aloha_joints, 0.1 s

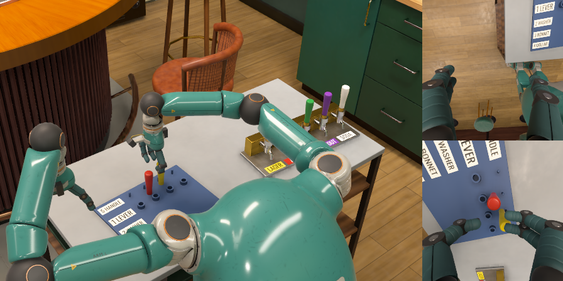R joints 114 25 -73 68 -87 92 -113, 537 56 120, 0 0 -100, 100 1 0, 36, tips 0 -27 130, 12 26 131, -12 26 131. L joints 133 124 -75 123 -58 115 -56, 276 421 307, -1 -1 -100, 0 -100 1, 126, tips 0 75 145, 12 -74 147, -12 -74 147. Torso joints 415. Base. Camera -745 634 1335, 67 -41 -62, -50 -87 4
[2.325, 2.169, -1.311, 2.142, -1.015, 2.012, -0.978, 1.00, 0.000, 0.075, 0.145, 0.012, -0.074, 0.147, -0.012, -0.074, 0.147, 1.997, 0.435, -1.279, 1.187, -1.522, 1.612, -1.969, 0.29, 0.000, -0.027, 0.130, 0.012, 0.026, 0.131, -0.012, 0.026, 0.131, 0.415, 0.000, 0.000, 0.000]

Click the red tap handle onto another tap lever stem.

[2.325, 2.169, -1.311, 2.142, -1.014, 2.012, -0.978, 1.00, 0.000, 0.075, 0.145, 0.012, -0.074, 0.147, -0.012, -0.074, 0.147, 2.010, 0.379, -1.286, 1.126, -1.533, 1.606, -1.982, 0.29, 0.000, -0.027, 0.130, 0.012, 0.026, 0.131, -0.012, 0.026, 0.130, 0.415, 0.000, 0.000, 0.000]
